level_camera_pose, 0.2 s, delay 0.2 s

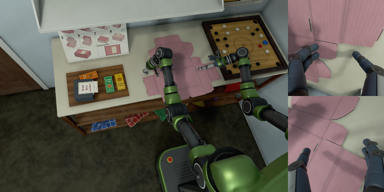R 538 1100 704, -54 77 35, 68 14 72, 126, tips 0 -74 146, 12 73 147, -12 73 147. L 165 1105 627, 18 97 18, -94 22 -26, 82, tips 0 50 145, 12 -49 146, -12 -49 146. Base. Camera 1900, 8 93 37, 100 -9 0
R634775426446577535568514572126t500500500i500500500m500500500 L541776407518597518406522474082t500500500i500500500m500500500 B500500500

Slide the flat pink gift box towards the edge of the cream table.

R638777414448577537570514570126t500499500i500501500m500501500 L544778398519597518405522478083
